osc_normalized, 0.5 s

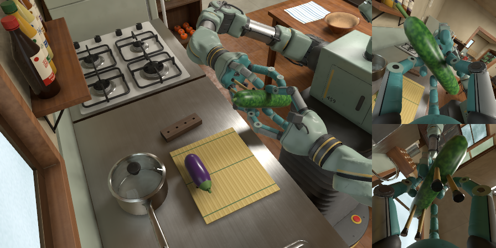R 513 13 1313, 1 100 -2, -50 2 86, 80, tips 0 -48 147, 41 24 146, -41 24 146. L 525 26 1296, 1 -100 -2, -50 -2 87, 48, tips 0 35 147, 26 -16 146, -26 -16 146. Base. Camera 898 358 1770, -32 -60 -73, -83 55 -9

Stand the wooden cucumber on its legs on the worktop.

[-0.004, -0.524, 0.008, 0.000, 0.000, 0.000, -0.13, 0.000, 0.000, 0.000, 0.000, 0.000, 0.000, 0.000, 0.000, 0.000, -0.005, 0.312, -0.099, 0.096, 0.149, 0.160, 0.53, 0.000, 0.000, 0.000, 0.000, 0.000, 0.000, 0.000, 0.000, 0.000, 0.000, 0.000, 0.000]
